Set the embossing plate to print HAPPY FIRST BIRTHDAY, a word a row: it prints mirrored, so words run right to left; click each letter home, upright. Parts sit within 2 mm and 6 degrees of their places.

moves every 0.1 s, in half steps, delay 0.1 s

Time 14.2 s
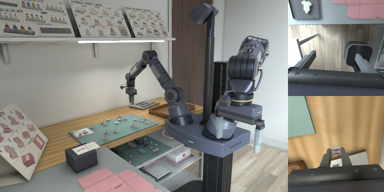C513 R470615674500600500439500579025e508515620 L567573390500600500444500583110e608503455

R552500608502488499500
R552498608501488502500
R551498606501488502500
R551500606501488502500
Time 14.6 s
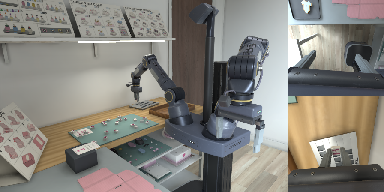C513 R480615697500600500432500574025e509524631 L566573391500600500444500583110e608503455

R551502606500488500500
R552510605500488500500
R547518599503490500500
R537520578503492500500
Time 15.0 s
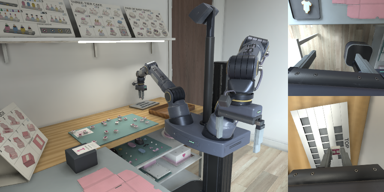C513 R490617716500600499427501568025e511536642 L567573391500600500444500583110e608503455

R527516556501492502500
R513508528
hold
hold
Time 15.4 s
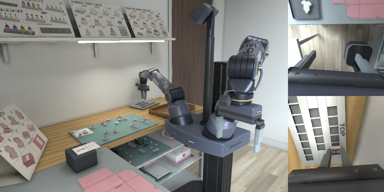C513 R494620726500600500424500565025e516550652 L567573391500600500444500583110e608503455

R502498499
R503500500
R503514500
R502528499
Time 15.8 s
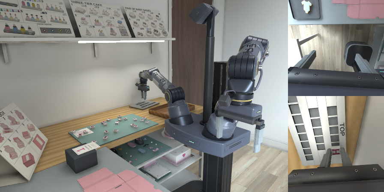C513 R494620726500600500424499565025e516550652 L567573391500600500444500583110e608503455

R503530497
R502520499
R502514499
R502512499
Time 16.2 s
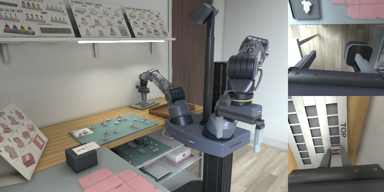C513 R494626726500600500424500565025e516552652 L567573391500600500444500583110e608503455

R502508499
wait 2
R502508499
R502516499
R502520499
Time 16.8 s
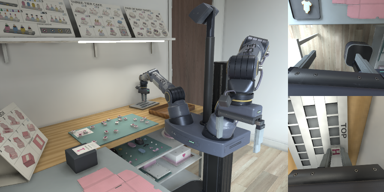C513 R494627726499600501424499565025e515552652 L567573390500600500444500583110e608503455

R502522499
R503522500
R503520500
R503508500
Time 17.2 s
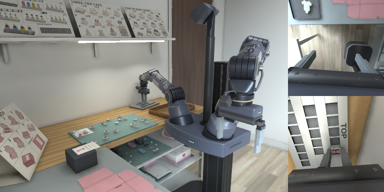C513 R494627726499600501424499565025e515552652 L567573390500600500444500583110e608503455

R502496499
R502494499
hold
hold
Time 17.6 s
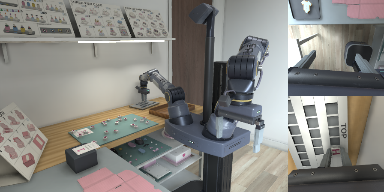C513 R494627726500600500424500565025e515552652 L566573391500600500444500583110e608503455

R503494500500500500511
hold
hold
R502496499
R502496499
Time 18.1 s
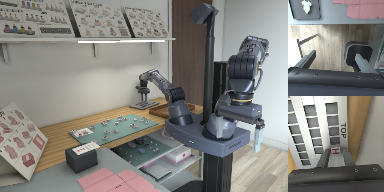C513 R494627726500600500424500565036e515552652 L567572391500600500444500583110e608503455

R502478499
R499456493
R495446463500504500500
R492450428500506500500
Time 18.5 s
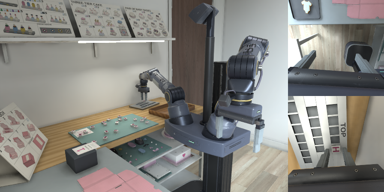C513 R494622726500600500424500565036e516550651 L567573391500600500444500583110e608503455

R489464400500510500500
R487486388500512500500
R484498382499512498500
R486500381499512498500
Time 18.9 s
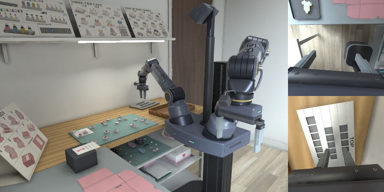C513 R491615704500600501429499571036e513524633 L567573391500600500444500583110e608503456

R486500381497512500500
R486500381497514500500
R484498382500514500500
R484498382500512500500
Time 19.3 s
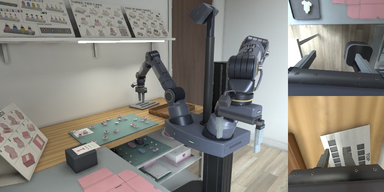C513 R488616680500600500436500577036e515511619 L567573391500600500444500583110e608503456

R486498381499512498500
R486500381497512500500
R484500382498514501500
R484500382498514501500
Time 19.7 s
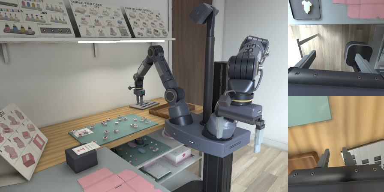C513 R484615655500600501443499582036e522503609 L567573390500600500444500583110e608503456

R484498382499512498500
R484498382499512498500
R484502385500514500500
R484506385498514501500
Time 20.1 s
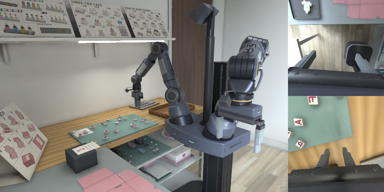C513 R481615634500600501450500587036e527500604 L567573390500600500444500583110e608503456

R487518388497512500500
R487530395497512500500
R490532420500512500500
R493528446500510500500
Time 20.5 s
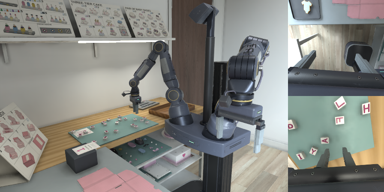C513 R478619610500600500458500591036e527500603 L567573390500600500444500583110e608503455

R497516471
hold
hold
hold
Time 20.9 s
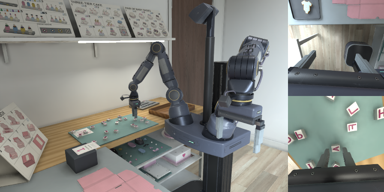C513 R477623602500600501462499593036e523501604 L567573390500600500444500583110e608503456

hold
hold
R501500502
R500500503
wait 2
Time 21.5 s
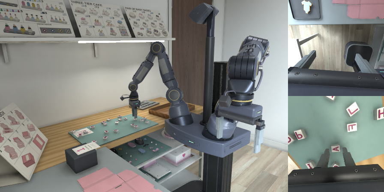C513 R477623603500600500462500593036e523501604 L567573390500600500444500583110e608503455

hold
R503510500
R503520500500498500500
R503526500
R501524502
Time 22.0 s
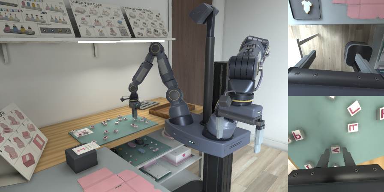C513 R477626603500600501461500592036e521502604 L567573390500600500444500583110e608503455

R504514502
hold
R501500502
R500500500498500501464
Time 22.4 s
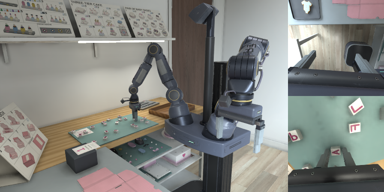C513 R477629603500600501461500592036e518503605 L567573390500600500444500583110e608503456

hold
hold
hold
hold
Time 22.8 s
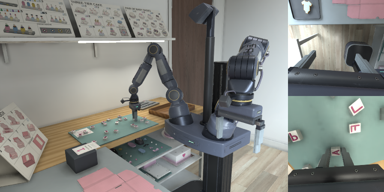C513 R477629603500600500461500592025e518503605 L567573390500600500444500583110e608503455

hold
R501496502
R501480502
R503462503500502500500
R502448509500510500500
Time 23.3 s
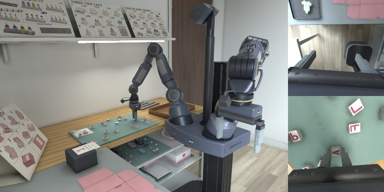C513 R477627603500600500461500592025e519503604 L566573390500600500444500583110e608503455

R503446516500520500500
R504458533500530500500
R507474552500536500500
R509488560500540500500
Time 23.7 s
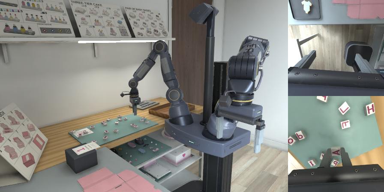C513 R477617606500600500474500597025e528499603 L567573390500600500444500583110e608503455

R509494566500540500500
R509498566500540500500
R509500566502540499500
R509500563502540499500
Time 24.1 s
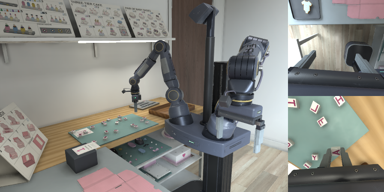C513 R479615619500600500503500600025e529499603 L567573390500600500444500583110e608503455

R507500564500540500500
R509500566500540500500
R510498565501540502500
R509498563501540502500
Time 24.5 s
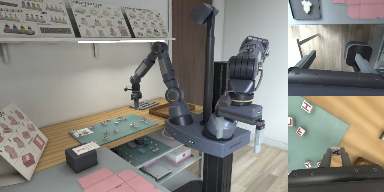C513 R480616634501600500535500593025e525501605 L567573390500600500444500583110e608503455

R509500563500540500500
R509500566500540500500
R509500566500540500500
R507498564500540500500
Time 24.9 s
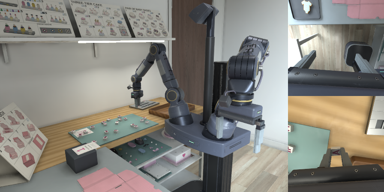C513 R482616648500600500561500579025e521503608 L566573390500600500444500583110e608503455

R509498563500540500500
R507500564501540502500
R509500566501540502500
R509500563500540500500
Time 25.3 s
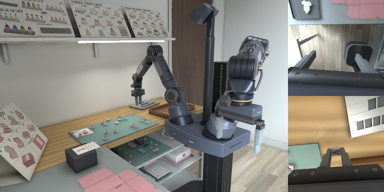C513 R483616659500600500579500561025e517506611 L567573390500600500444500583110e608503455

R509498563500540500500
R509498563500540500500
R509498563501540502500e485526531
R510500565501540502500
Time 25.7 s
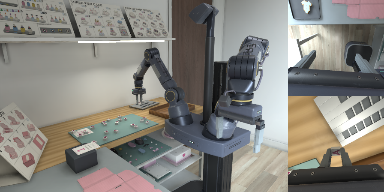C513 R484615673500600500593500536025e512511616 L567573390500600500444500583110e608503455

R509500563500540500500
R509500566500540500500
R507498564500540500500
R509498563501540502500
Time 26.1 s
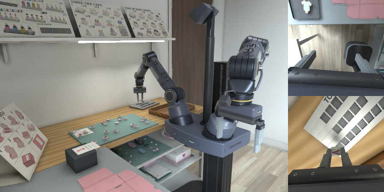C513 R486616686500600500600500507025e508518623 L566573390500600500444500583110e608503455

R510500565503540500500
R510502565500540500500
R507502564500540500500
R508506562500540500500
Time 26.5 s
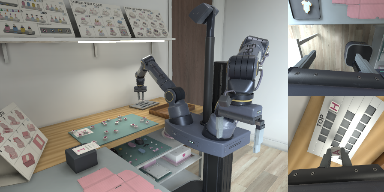C513 R488616701500600499597500474025e505529632 L566573391500600500444500583110e608503455

R508510562501540502500
R510516562501540502500
R509520560501540502500
R507520552500534500500
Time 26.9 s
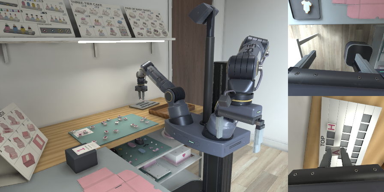C513 R489619714500600500585500448025e505541642 L566573391500600500444500583110e608503455

R506518542500526500500
R505510525501514502500
R502504509501506502500
R500498500
